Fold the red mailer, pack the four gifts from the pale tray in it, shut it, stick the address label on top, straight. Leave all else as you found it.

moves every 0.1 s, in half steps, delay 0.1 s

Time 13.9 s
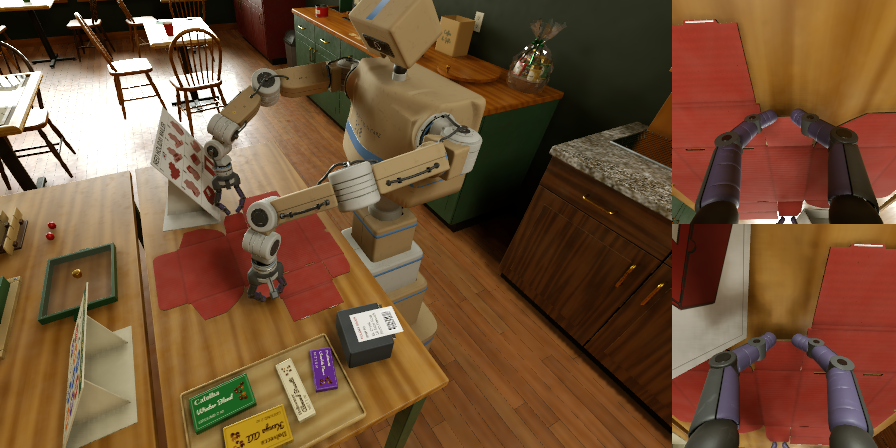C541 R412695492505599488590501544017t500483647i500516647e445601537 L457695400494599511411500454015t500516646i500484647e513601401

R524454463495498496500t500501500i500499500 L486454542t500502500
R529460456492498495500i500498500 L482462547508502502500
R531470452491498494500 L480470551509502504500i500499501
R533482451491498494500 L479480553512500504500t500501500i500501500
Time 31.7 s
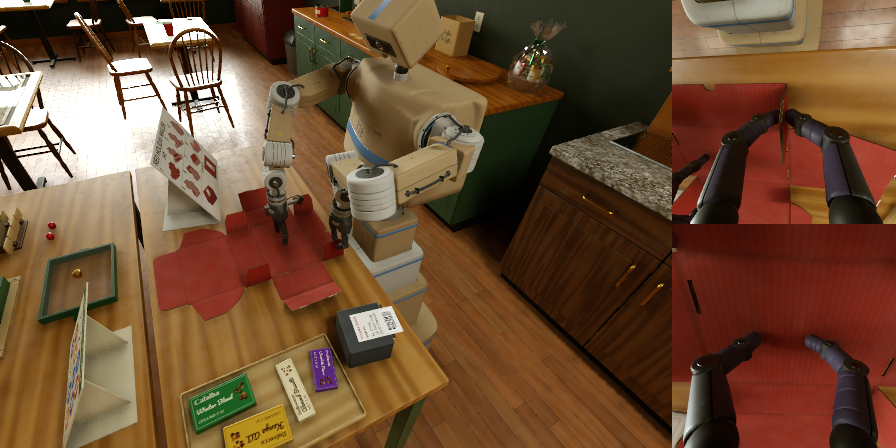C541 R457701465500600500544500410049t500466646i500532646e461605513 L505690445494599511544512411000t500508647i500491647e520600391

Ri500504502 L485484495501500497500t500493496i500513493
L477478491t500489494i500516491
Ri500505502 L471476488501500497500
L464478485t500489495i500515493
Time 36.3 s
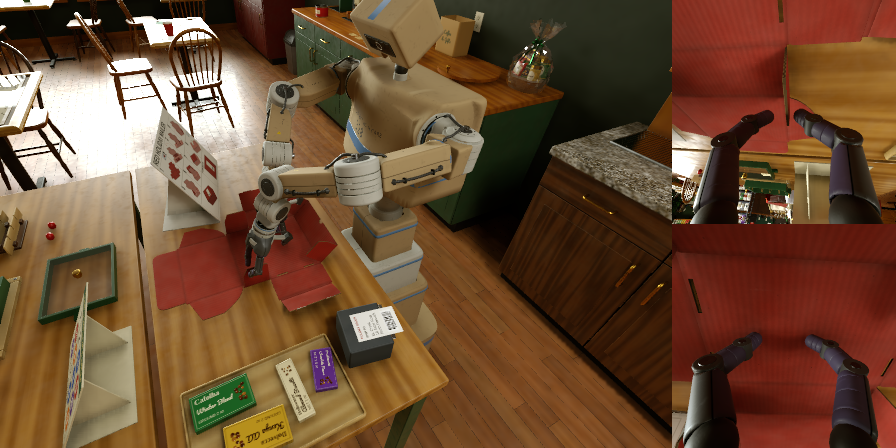C541 R457701465500600499544499410049t500467646i500532647e461605513 L443688415465593496540511409022t500519646i500481647e514600399

hold
hold
Rt500494500
Ri500510501
Lt500496501i500505500
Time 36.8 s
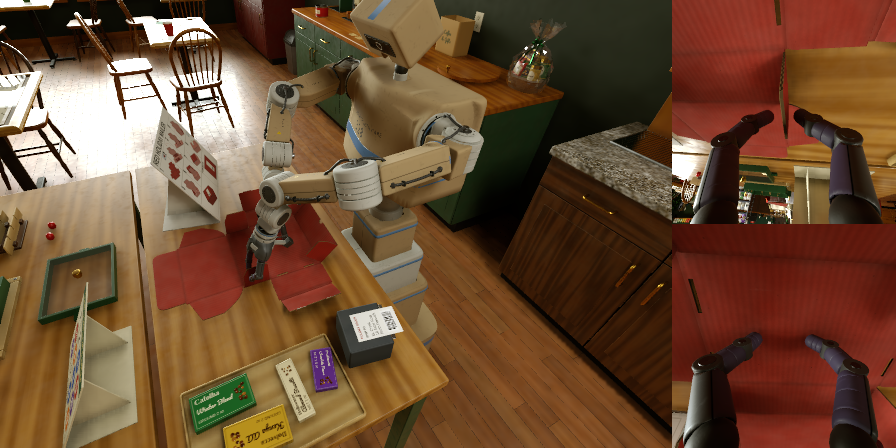C541 R457701465500600499544499410050t500466646i500532647e461605513 L443690415464593496540511409022t500519646i500481647e514601399

Ri500510502
Lt500495500i500505500
Lt500494500i500505500
Rt500494502 Lt500494500i500505500
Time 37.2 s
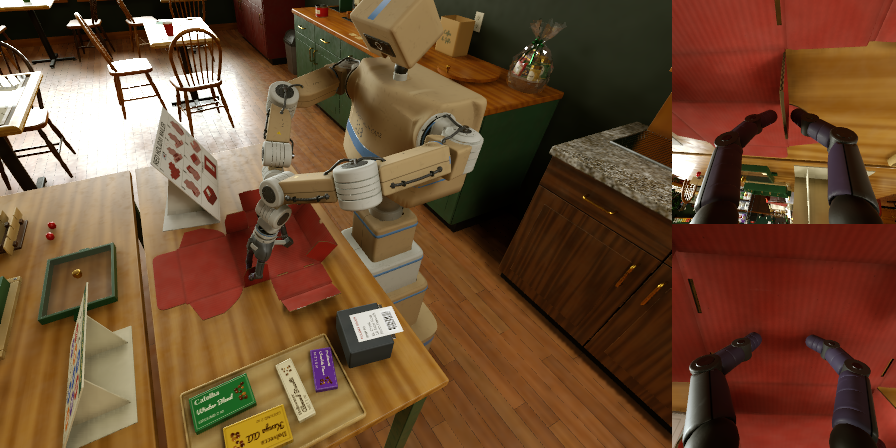C541 R457701465500600499544499410050t500466645i500533646e461605513 L443690415464593496540511409012t500514646i500486647e514601399

Lt500495500i500505500
Lt500494500i500506500
Lt500495500i500506500
L503494505t500499499i500502499
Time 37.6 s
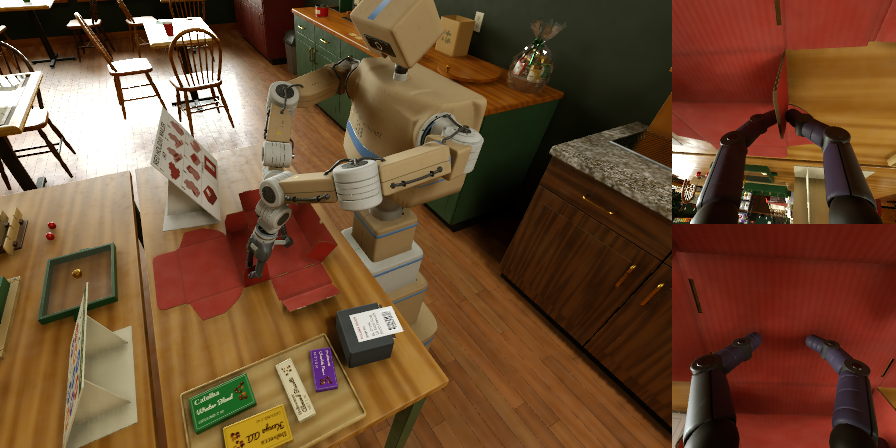C541 R457701465500600499544500410050t500466646i500533646e461605513 L443690415464593496540511409001t500508647i500491647e514601399

L509490506t500496497i500508496e498486501
L515484509t500491495i500513493e500484496
L525478513501500497500t500488494i500516492
L531476516
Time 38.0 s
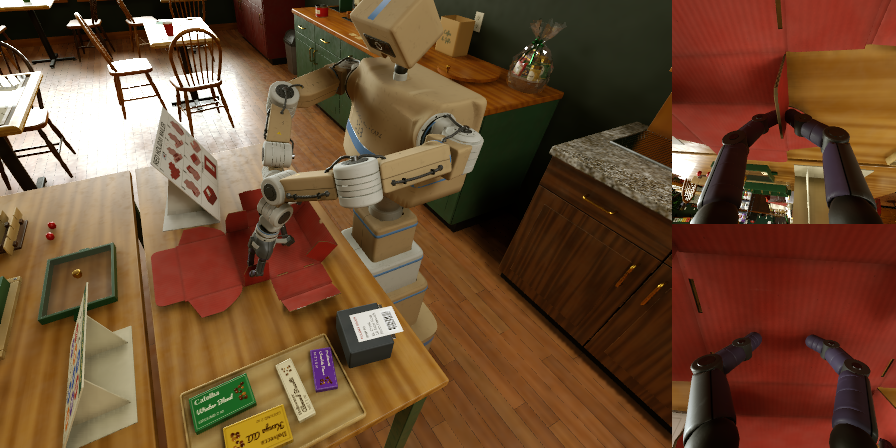C541 R457701465500600500544500410050t500466646i500533646e461605513 L445688416464593496540511409000t500508646i500492646e515598398

Ri500510503 L536478520502500496500t500489495
L540480522502502496500
Rt500495501 L544484524501502494500
L544492524501500494500
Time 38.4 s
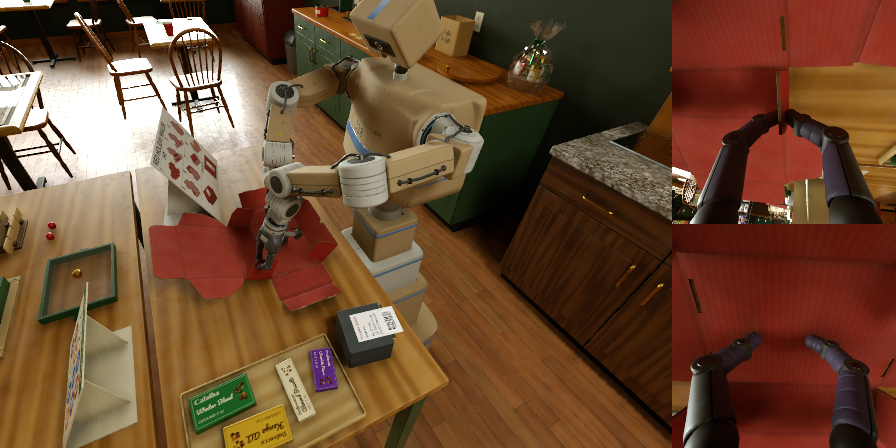C541 R457701465500600499544500410050t500466646i500532647e461605513 L452685419466594497540512409000t500507646i500493646e517595394

L546498523
Ri500511502 L544504524502500496500
L546512523503500493500
L540516522
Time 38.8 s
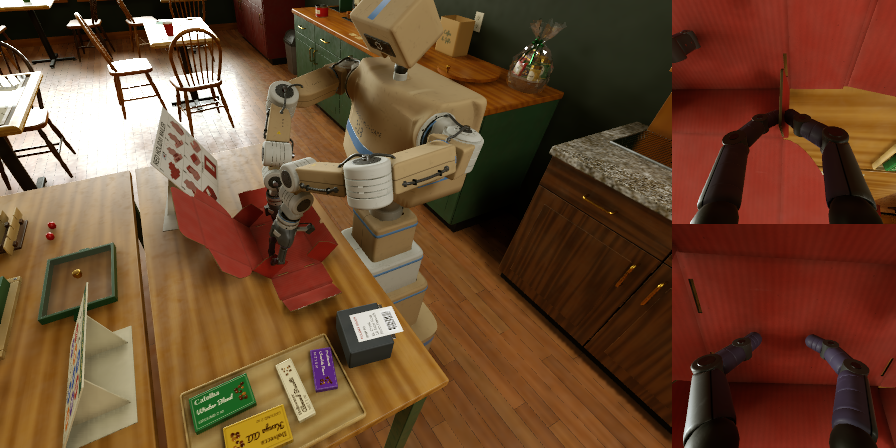C541 R457701465500600499544499410050t500466646i500533647e461605513 L461685423468595498540512409000t500507646i500493646e519596392

Rt500496501 L536520520501502494500
L531522516e500508500
Ri500511502 L526522514502500496500
L519518512
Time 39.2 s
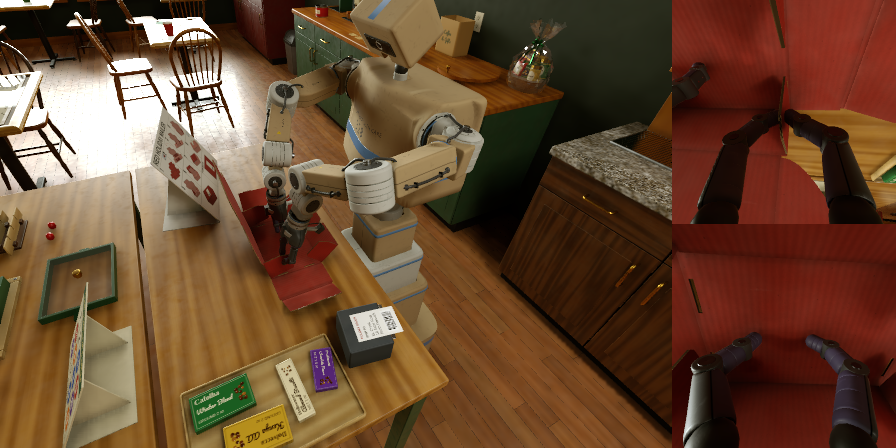C541 R457701465500600499544499410050t500467646i500533647e461605513 L467689426470595499540511409000t500507646i500492646e519597392

hold
hold
hold
R501464513
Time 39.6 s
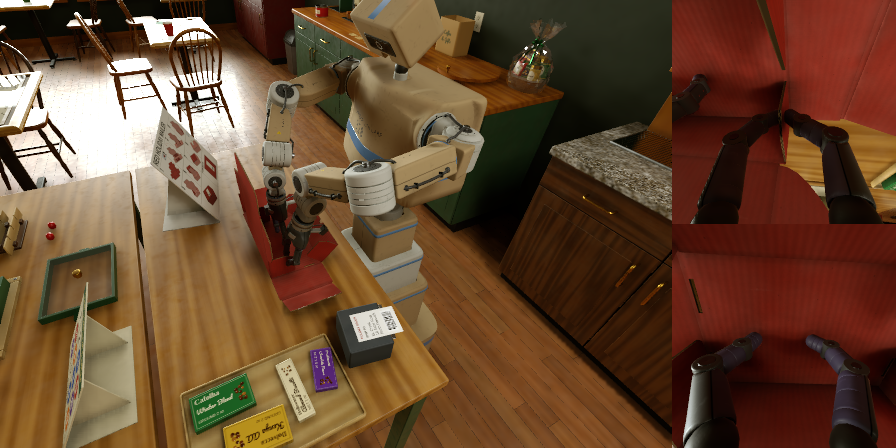C541 R457701465500600499544499410050t500467646i500533647e461605513 L468691427470595499540512409000t500507646i500492646e519598392

R501414521502504499500
R499386524500514488500t500501500i500499500e473426536
R495392529500528474500t500503499i500492498e472434542
R490420533499544458500t500503499i500491498e467464549
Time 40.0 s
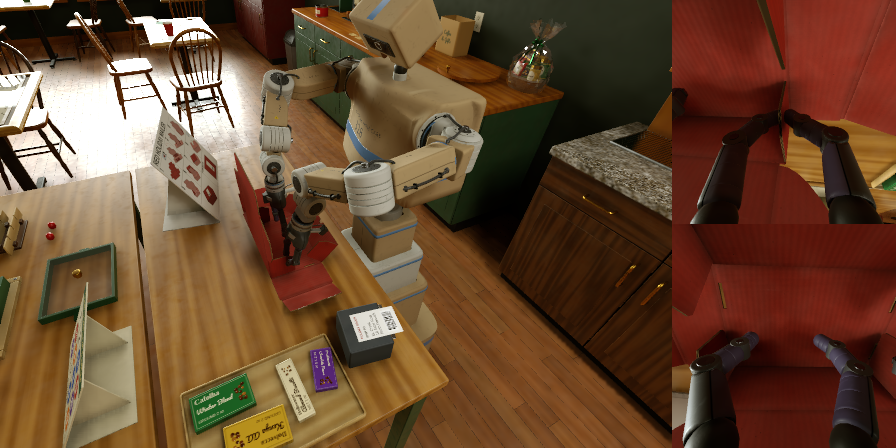C541 R457685468505600499539497408061t500464647i500541648e455593520 L468691427470596499540512409000t500507646i500492646e520598392

R486448530497558447500e463498554
R484472531496562441500t500501500
R484480531497564440500
R486488530497564440500
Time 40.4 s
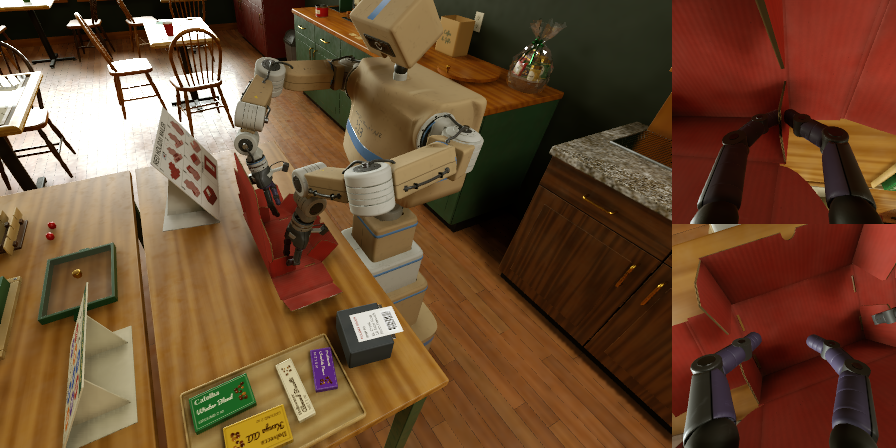C541 R454675474538592488497488401051t500466646i500534647e447596533 L469691427471596499540512409000t500507645i500492646e520598392

R488492529496564441500
R489494531496564441500
R490494530495562444500
R493496530496562441500
